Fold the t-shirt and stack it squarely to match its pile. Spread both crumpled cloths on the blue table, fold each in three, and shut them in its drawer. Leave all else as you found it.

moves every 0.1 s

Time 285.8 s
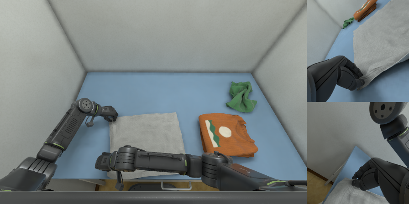C555 R450661275490600500401491514000t512532605i518542605m502540606r489538602l477539592e551620268 L442672340498600499409498459004t513471605i518455605m504453605r489457603l476454592e412614261 E500554

Lt500495500i500505500m499504501l501506500
Lt500494500i500506499m500504501
Lt500498499i500506498m500505500
Li500503499m500506500
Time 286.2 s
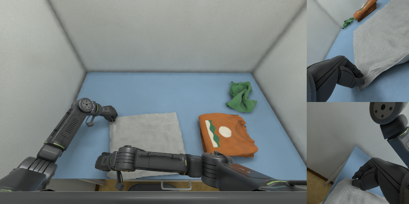C555 R450661275490600500401491514000t512532605i518542605m502540606r489538602l477539592e551620268 L443672340498600499409498459001t513470606i518456606m504457606r490461602l477459592e412614261 E500554

Lt500491498i499506498m500502499
Lt501485496i499508497m500501498
Lt501480494i498510496m500502498
L500503498
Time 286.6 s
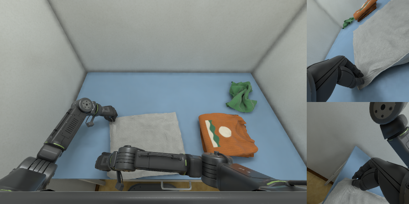C555 R450661275490600500401491514000t512532605i518542605m502540606r489538602l477539592e551620268 L442672340498600499409498459000t513469605i518456606m503457605r490461602l477460592e412614261 E500554

hold
Lm501504498
hold
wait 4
L502497501500500501500
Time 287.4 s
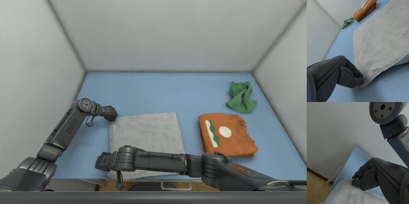C555 R450661275490600500401491514000t512532605i518542605m502540606r489538602l477539592e551620268 L442672339498600499409498459000t512469605i516456606m504457605r490461602l477460592e412614261 E500554

L504494502500500502500
L507489503500500503500
L509483504501500504500
L510479505501500504500
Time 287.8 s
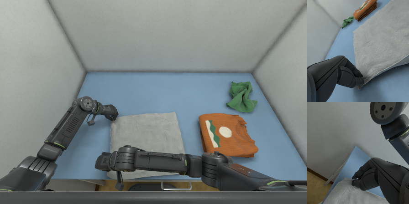C555 R450661275490600500401491514000t512532605i518542605m502540606r489538602l477539592e552620267 L444669340495600499409495459000t512469605i516456606m504457606r490461602l477460592e412613261 E500554

L510478505501500504500
L509480505500500504500
L507484504e496494508
L505489502500500502500
